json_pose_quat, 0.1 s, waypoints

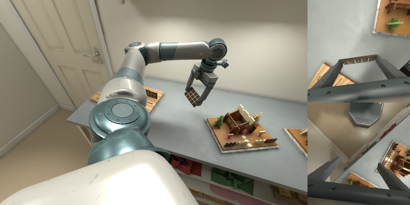R 601 -25 299, 0 0 -100, 0 100 0, 128. L 477 499 154, -12 9 -99, -2 -100 -9, 110. Base. Head 69 43. Camera 86 80 603, 26 68 -68, 93 -36 0
{"right": {"position": [0.601, -0.025, 0.299], "rotation": [0.001, -0.001, -1.000, 0.001], "gripper": 0.128}, "left": {"position": [0.477, 0.499, 0.154], "rotation": [0.047, -0.997, 0.007, 0.060], "gripper": 0.110}, "base": [0.000, 0.000, 0.000], "head": [1.205, 0.751]}

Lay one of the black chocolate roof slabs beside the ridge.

{"right": {"position": [0.601, -0.025, 0.300], "rotation": [0.000, -0.001, -1.000, 0.000]}, "left": {"position": [0.540, 0.425, 0.161], "rotation": [0.033, -0.990, 0.069, 0.116], "gripper": 0.105}, "head": [1.192, 0.750]}
